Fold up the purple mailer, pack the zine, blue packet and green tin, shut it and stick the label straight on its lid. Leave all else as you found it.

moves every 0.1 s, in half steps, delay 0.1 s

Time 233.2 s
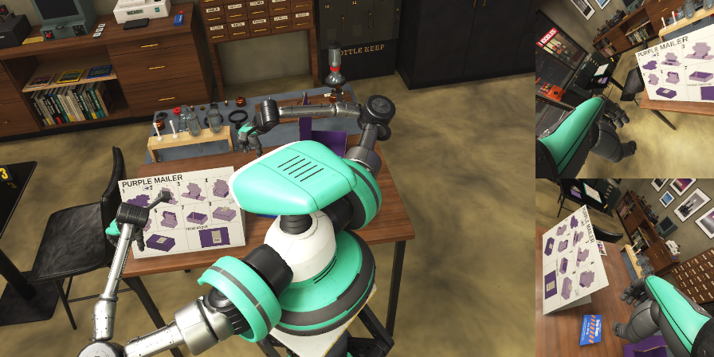C542 R460733532502600505426498567041t515519624i521574625m504575626r487575621l472576609e563704527 L380733443495600498574502433034t515478625i521428625m504429625r487429621l472427609e393718349

B528523500
B525520500
B522518499
B518515500
B515513500
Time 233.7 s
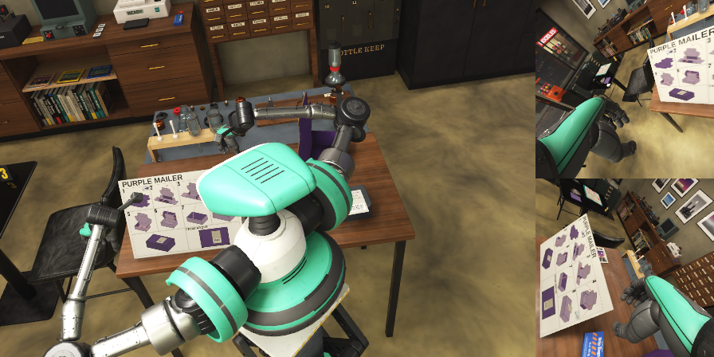C542 R443733533502600505426498567041t515519624i521574625m504575626r487575621l472576609e545704528 L363733444495600498574502433034t515478625i521428625m504429625r487429621l472427609e375718350

B512509500
B508506500
B504503500
hold
hold
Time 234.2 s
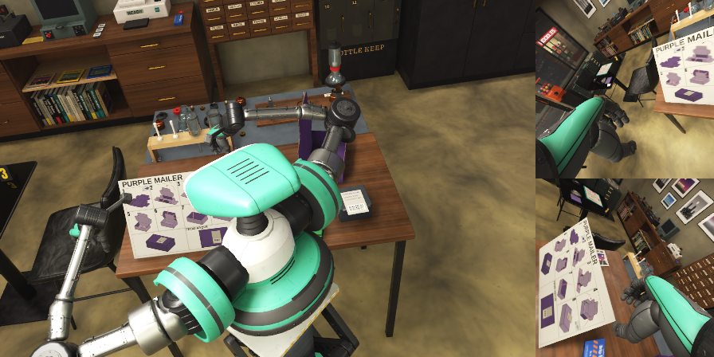C542 R437733533502600505426498567041t515519624i521574625m504575626r487575621l472576609e538704528 L357733445495600498574502433034t515478625i521428625m504429625r487429621l472427609e367718351

hold
hold
hold
R525500497500472500500t500497500i500503500m500503500r500504500l500504500
R551500493500444500500t500492500i500509500m500508500r500509500l500509500
